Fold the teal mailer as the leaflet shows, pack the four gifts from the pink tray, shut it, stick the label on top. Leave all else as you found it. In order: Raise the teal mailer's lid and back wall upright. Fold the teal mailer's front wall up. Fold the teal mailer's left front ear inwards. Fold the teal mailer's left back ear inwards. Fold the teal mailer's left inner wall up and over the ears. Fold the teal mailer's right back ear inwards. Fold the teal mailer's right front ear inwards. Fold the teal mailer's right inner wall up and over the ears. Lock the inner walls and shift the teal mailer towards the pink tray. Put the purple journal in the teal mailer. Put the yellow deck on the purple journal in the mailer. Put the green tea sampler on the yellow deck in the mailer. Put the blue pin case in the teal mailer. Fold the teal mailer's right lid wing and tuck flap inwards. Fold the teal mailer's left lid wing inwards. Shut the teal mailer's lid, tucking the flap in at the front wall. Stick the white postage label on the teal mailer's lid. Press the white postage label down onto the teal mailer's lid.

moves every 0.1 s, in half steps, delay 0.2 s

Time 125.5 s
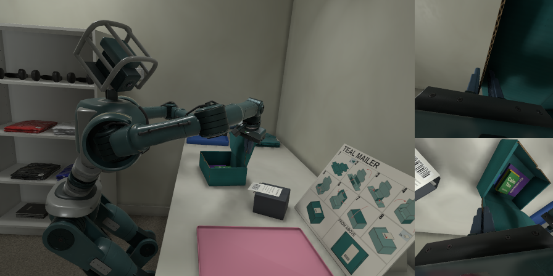C514 R546579520508590542419482555002e504532432 L547561572596511525489599498018e451557620

R493502499503500489500 L486486497490498535500
R492502497504500490500 L483484494491500534507
R492502497503500492500 L466472491491502534500e496456496
R493500499503500492500 L451460487491500534500e493450496
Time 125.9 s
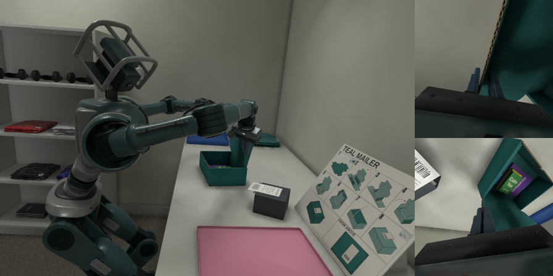C514 R544580520516589544417487555002e503531428 L543558571590537524465593490025e452550619

R492502497503502489500 L435450485491500534500e494450491
R493500499503502489500 L432452488491500534516e492454494
R496500499 L450480515481498530500
R500498500503500497500 L471508545473496524500
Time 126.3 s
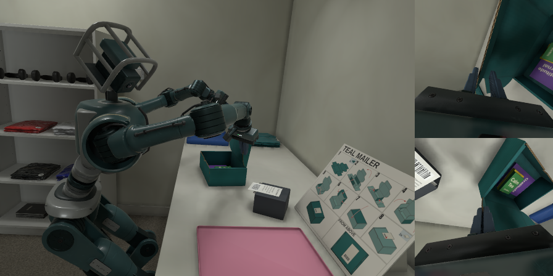C514 R542580519522586545417493555002e501531425 L531549569578559521443581485034e450539618

R501500501 L484526564469496522500
L487528566469494522500
L488528565469494520500
L488530565469494520500
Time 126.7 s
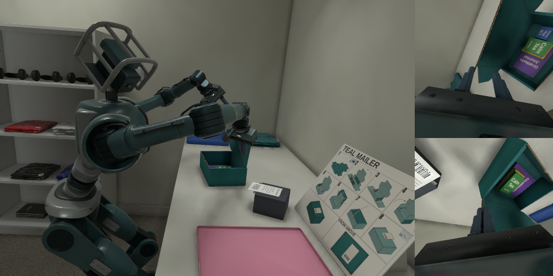C514 R542580519523586546416493555002e501531425 L526552580566575508431564467041e442543624

R500498500 L487528566470494521500
L487528564470496521500
L490528558470496521500
L494528551469494520500
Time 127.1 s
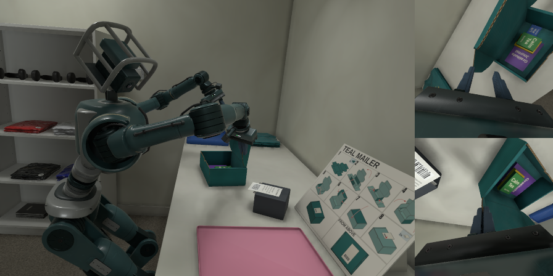C514 R542580519523586546416493555002e501531425 L523558594554584492424544451041e435549628

L500528540469494520500
L505530531470494521500
L511528520470494521500e516502493
Re497494500 L515528513470494521500
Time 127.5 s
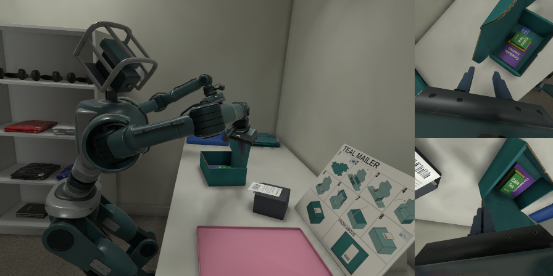C514 R542580519523586546416493555002e501531425 L523564603542587474422520441041e435552629

L520528509470494521500
L518528504472496520500
L511518503483498511500
hold
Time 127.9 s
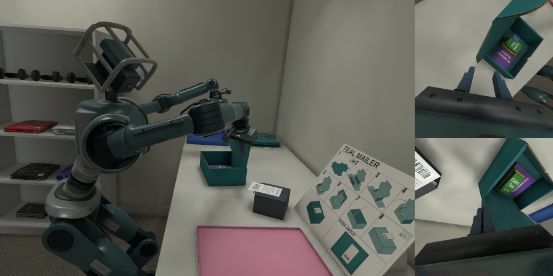C514 R542580519523586546416493555002e501530425 L527570605529585456423493436041e441553626

hold
hold
L514500506500506497500
L527504510500512494484
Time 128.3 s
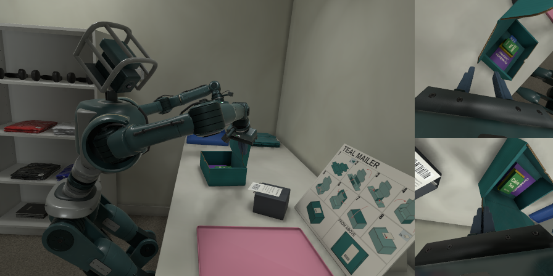C514 R542580519523586546416493555002e501530425 L527571606528584454424491436041e442553626

L527522496501510496500
L520542480
L517552472
L514550472500500500475
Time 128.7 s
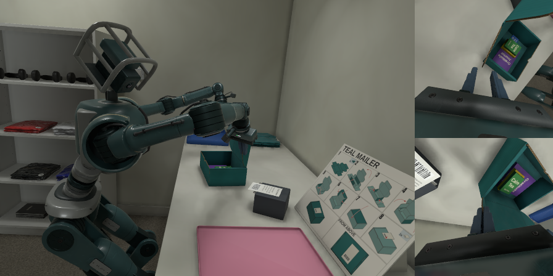C514 R542580519523586546416493555002e501530425 L532575605528584453419493441025e446555623

L506530480
L496508490
L489498494
L489500497
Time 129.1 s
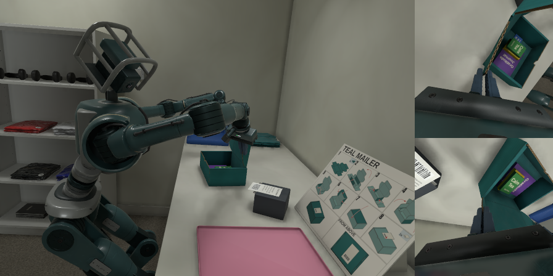C514 R542580519523586546416493554002e501530425 L533582600527584452419493442003e447558623

L489500494
R499498499 L489500494501498499500
R493500504501512496500 L486500491504486496500
R486502508500522492500 L480502489506472492500
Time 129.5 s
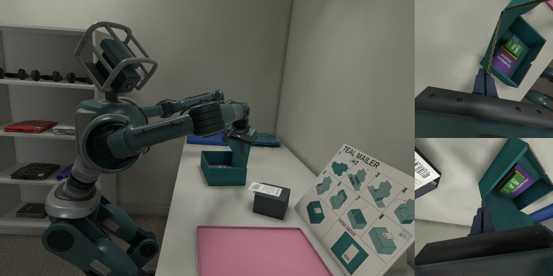C514 R542580519523586546416494554002e501530424 L531582599528583452420493441002e444559625

R482500510501526490500 L477502486504466490500
R482502510501526490500 L479504484504466490500
R482502510503526489500 L482506484504466490500
R482502510503526489500 L482506484504464490500
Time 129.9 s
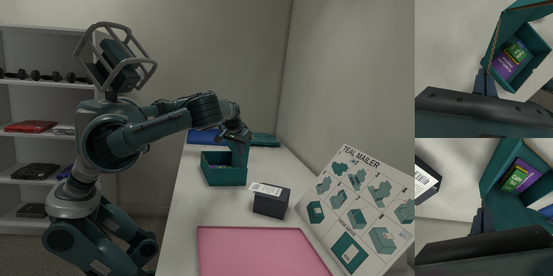C514 R539581521537583541427499568002e499524427 L527582596544582463436499423002e433560630

R483502511503524489500 L482508484503464492500e463492511
R483504511503524489500 L483510483503464492500
R483506511504526490500 L485508482503466492500
R483506511504526490500 L487510482500466492500
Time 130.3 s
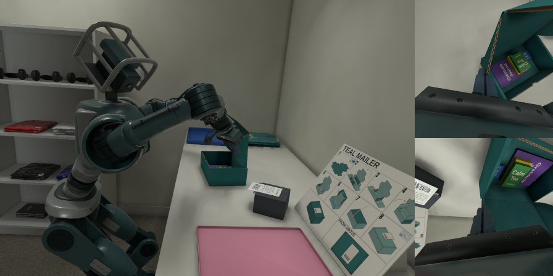C514 R535582523551579534441503581002e497519432 L523584593558578477459504409002e424559633

R486506511504526490500 L489510483500464492500
R486506511504524490500e495486544 L489512483499464490500
R489508511507524490500e494488545 L490512482497464491500
R489508511507526490500e495494547 L493512482497464491500
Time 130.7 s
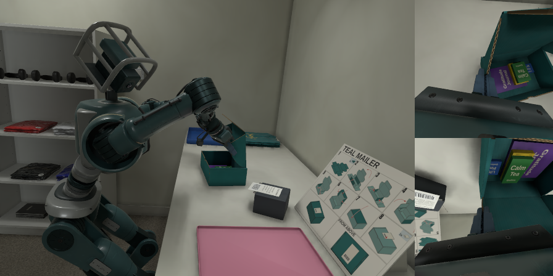C514 R532584525563574526458504591002e496516441 L521585589568573493484506401002e422560633

R489508511507526490500 L494512483496464493500
R489508511509524492500 L494512483494464491500
R489510511509524492500 L494514483494464491500
R487512510509524489500 L496516484493466490500
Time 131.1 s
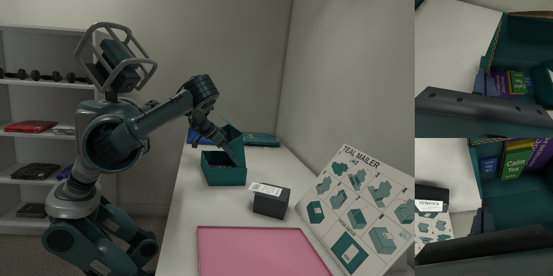C514 R530586527572567517476501597002e496515451 L519587584574567509510502401002e426562632

R486520506509514480500 L492524491499480482500
R484530498506502472500 L487532499504494473500
R484536496506498466500 L486538503507500468500e465526507
R486536497506498469500 L487538501507500470500
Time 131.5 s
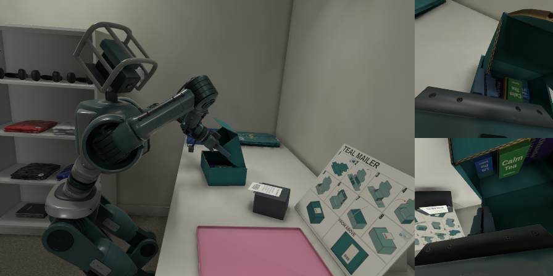C514 R527589528583554513486498599002e495517461 L517591581582554518524497403002e427567632

R490526499504500482500 L491526503504498484500
L497512503501498499500
hold
hold
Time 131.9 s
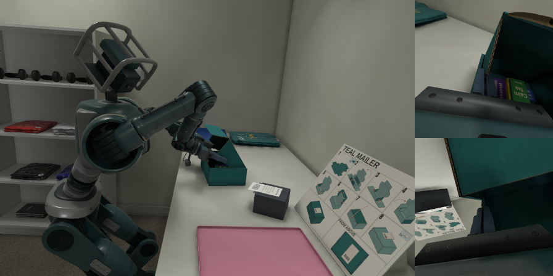C514 R525594528591538515485497599002e495521470 L515595581590539519522496403002e423570632

L500504503500498503514
L500502503
L501500501
hold
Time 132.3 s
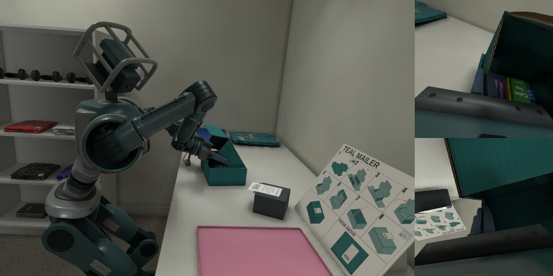C514 R525594528591538515485497599002e495521470 L515596582590540519523496403013e422570632

hold
L501498501
L497496500500500506500
L472494494496500524500
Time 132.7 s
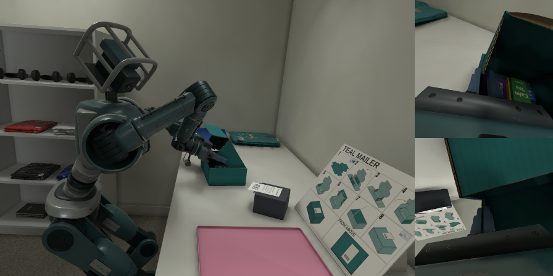C514 R525594528591539515485497599002e495521470 L515596582589541520523497403016e423570632

L446492494493498544500
L443490514490488547500
L457490539490476538540
L474486559494476528540
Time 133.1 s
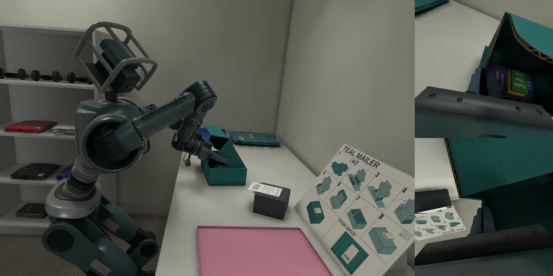C514 R525594528591539515485497599002e495521470 L507594582576562520527498404016e423565633

L488476568500484523540
L497464554507510521540
L503452531511538523540
L506446520513552524500
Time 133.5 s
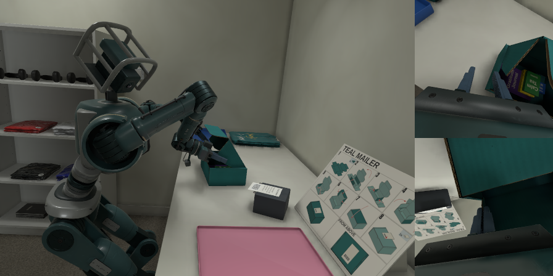C514 R525594528591539515485497599002e495521470 L503589594561575525535504406049e418561634

L506444517513556524500
L508448509513554524500e511476497
L511452500513554524500
L514454492513554524500
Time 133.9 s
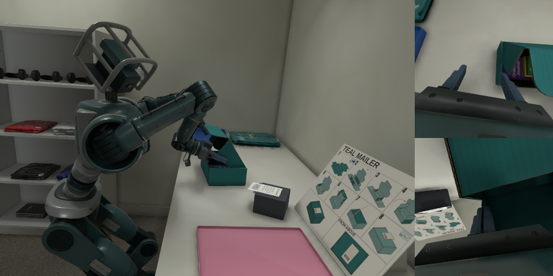C514 R525594528591539515485497599002e495521470 L504577598554584510495515401080e417556634

L514458486513554524500
L516462476514554523500
L519466468514554523500
L521470459513554524500
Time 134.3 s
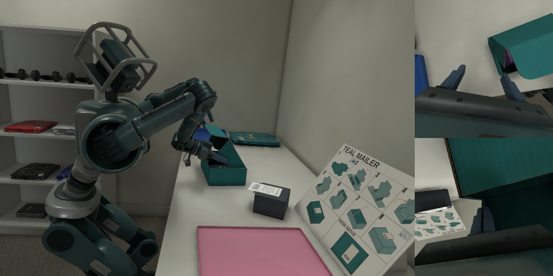C514 R525594528591539515485497599002e495521470 L507568595540592499454519413080e429551631

L523472452513554524500e575464459
L523480444511552523500e564452457
L522486434513550521500e555440451
L520494424511546520500e554436444
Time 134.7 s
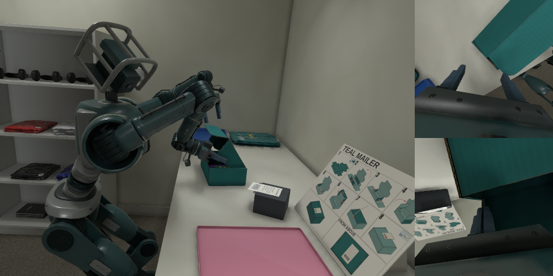C514 R525594528591539515485497599002e495521470 L512562585521598494421514440080e444544623

L520500418510542518500e551440438
L520506410510542518500e556456431
L518510410508538517500e551460427
L510508442504524510500e531474452
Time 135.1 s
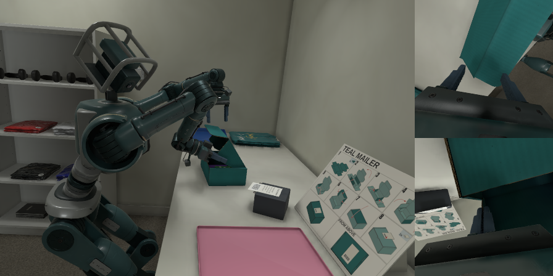C514 R525594528591539515485497599002e495521470 L517561567505600498405504471080e456531609

L503504480
L500502500500500500500
hold
hold
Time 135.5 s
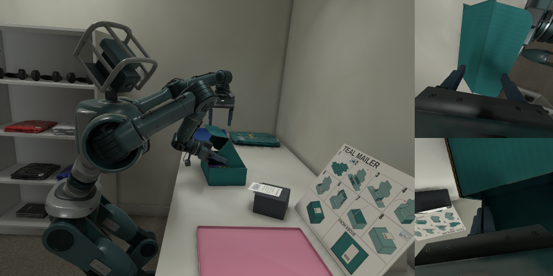C514 R525594528591539515485497599002e495521470 L518563560500600500402500481080e460528603

L504522507500502500500
L507542513500502500493
L506544509
L503534503500502500486
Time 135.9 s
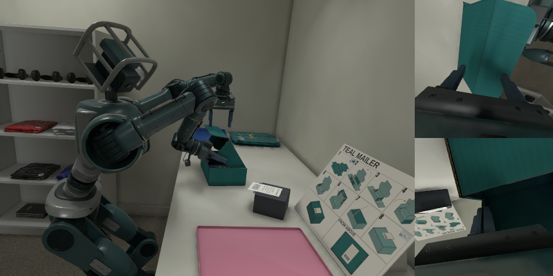C514 R525594528591539515485497599002e495521470 L519567561500600500402500482080e461530604

L500530500
L501528501499500499483
L504526501
L507522501501498499492
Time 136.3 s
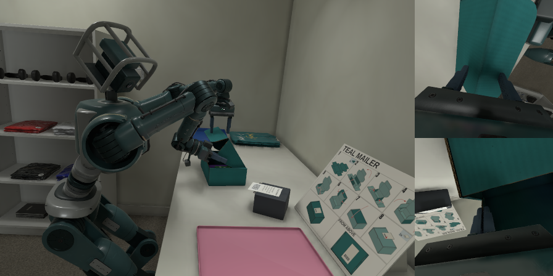C514 R525594528591539515485497599002e495521470 L518573561500600500402499483060e461534606

L510520501503500492500
L510518501503500483491
L510516501504500476500e480498520
L510514501504500476500
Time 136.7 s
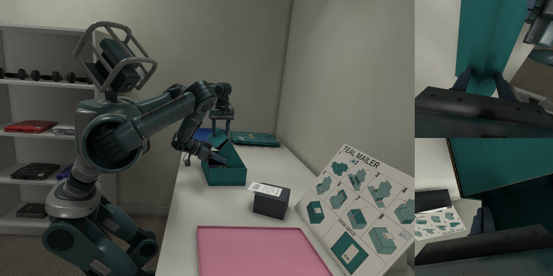C514 R525594528591539515485498599003e495521470 L520577562506600501402506482046e460535608

L507510501503500483500
hold
hold
R500500500503500503514 L503502500500498500497
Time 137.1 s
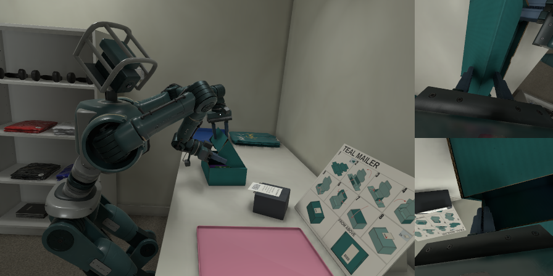C514 R525594528591540515485498599002e495521469 L521578562518598503403518483045e457535611

L503502500500498500496
hold
hold
hold
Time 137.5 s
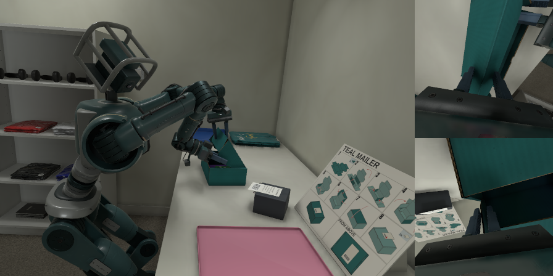C514 R525594528590541515485496599016e496521469 L521578562518598503403518483042e457535610

R503498500 L500502500500500500500
R497496500
R476488496e490486504
R453480493e484478507
R445476490e484478504
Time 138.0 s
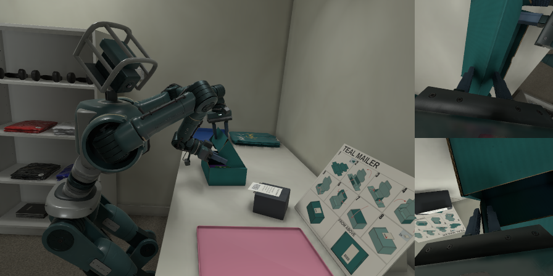C514 R523593527590541515485496599016e495519469 L521578562518598503403518483042e457535610

R451480484499502501500e489484500 L500504500500500497500
R478488457497510511500e499484470 L493516501503500486500
R505496431496518521516e507484436 L486528500506500472503
R525500422491514523500e509484418 L480536500506502466500
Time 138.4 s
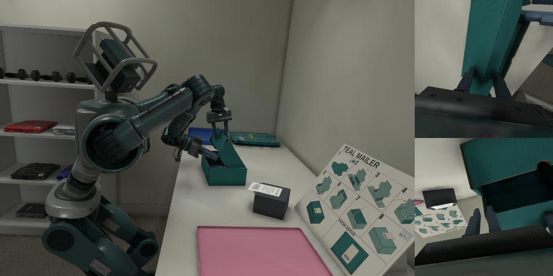C514 R514589522589544512488497599016e493515467 L520579562522597504404523483042e456535612

R533498428484504518500 L480538500507502465500
R539496437477490514500 L480540500507500465500
R541496448473480510500 L479544498506500466503
R540496455470478510500 L479548498504500468500
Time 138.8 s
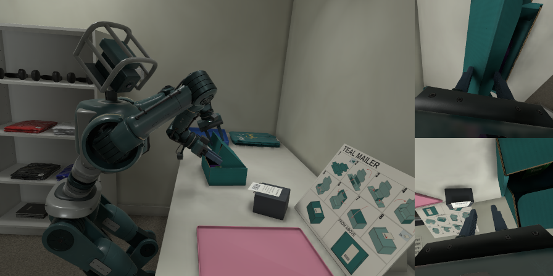C514 R520588507583556504491506599032e494512448 L516586561547588508413547486046e449539619

R537498461472478511500 L479546498503500475504
R533500468470480510500e483488457 L482536498500500492500
R528504472469482508500e486490477 L487524499499500510504
R523504480467484507500e503506486 L489512500497500525500
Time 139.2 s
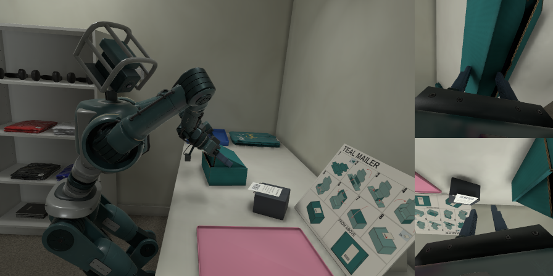C514 R528588498578563504474526593032e491510435 L512595561561579510422562487055e446544622

R520506483466486505500e511512497 L492504500494500534505
R514510489463488505500 L492502497494500537500
R511510494463490505500 L492502497494500537505
R510512496465488504500 L490504499494500537500
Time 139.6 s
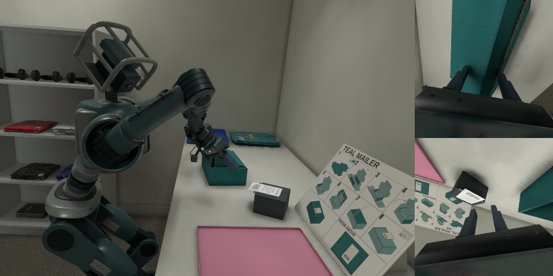C514 R532589495575566496463547580032e492511435 L510596560543590507411544485066e447542621

R510512496465488504500e505506531 L490504499494500537504e520492483
R509512497465488504500e508508531 L489508497494500537500e521494482
R510512499465488507500e507508533 L489510497496500535500
R511512497465488504500e514518526 L490518499496500530500
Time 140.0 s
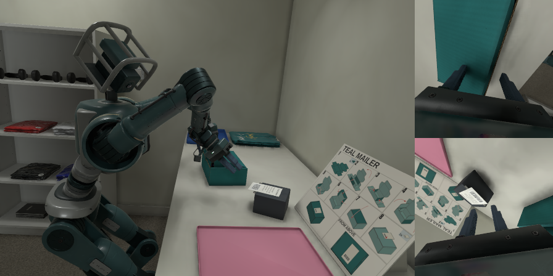C514 R534592494574566485455565562032e493511442 L508596560518598503403518484075e452541617

R509512497465490504500e517522523 L493528499496500524500
R509512497465488504500 L494534500498500516500
R509512497466488505500 L501528504500500506472
R510514496466488505500e513522527 L525496520
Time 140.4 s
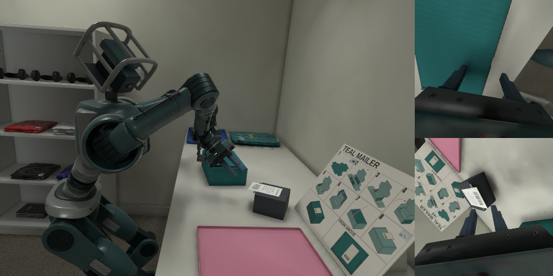C514 R537594494574563474448577538032e496515448 L506601560501600500401501484075e455543615

R513518496466490503500e518532521 L551466540
R518530493480494489500e524544519 L563450553
R523536492497498475500e527552513 L555450558
R514526494503500477500e520538509 L543454567
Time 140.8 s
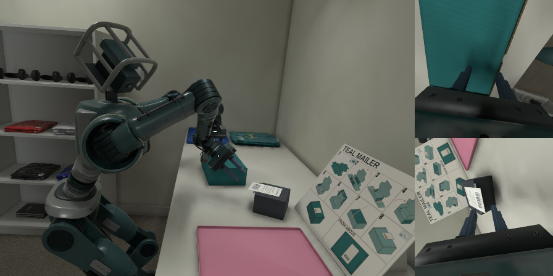C514 R540598492576555466447583517032e499521453 L515597567500600500401500484047e456543614

L529462575500500500500
L515470586
R500500500 L505476591
L498480595
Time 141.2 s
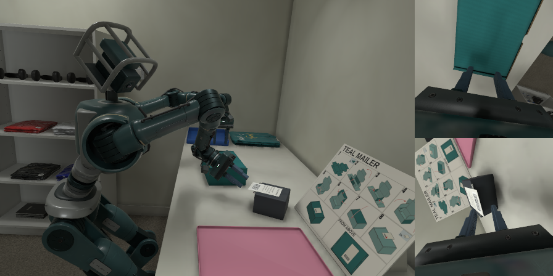C514 R541602492581548467456588518032e502526454 L521588583500600500401500484047e454541615

L495484589e472494520
L497490557
hold
L500500500
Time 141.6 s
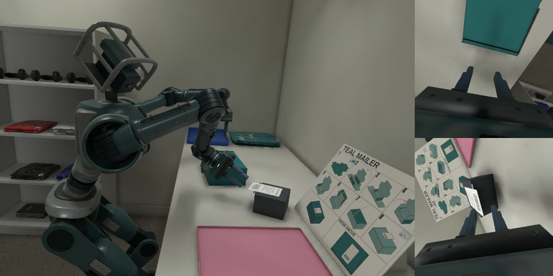C514 R542602492581548467456588518032e502526454 L521585600500600500401500483047e449540619

hold
R501500499500500500494
R517504489
R534506480499502499500e509516477
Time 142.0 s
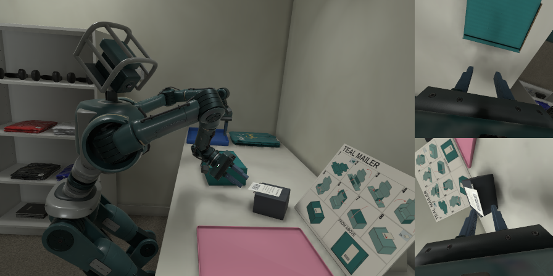C514 R542602492581548467456588519031e502526454 L521585600500600500401500484047e449540619

R538506479e514528469
R534504483499502499474e514530466
R521500490500500500500e509518477
R507496496
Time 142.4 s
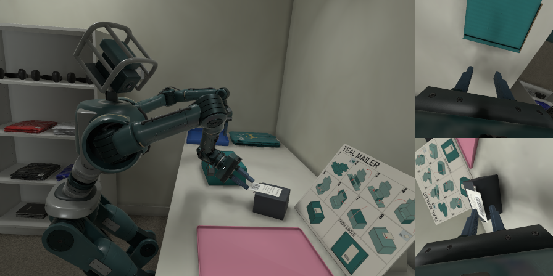C514 R549603488581547465457588518018e504530448 L521584600500600500401500484047e449540619

R500494500
R500498500
L501502501
hold
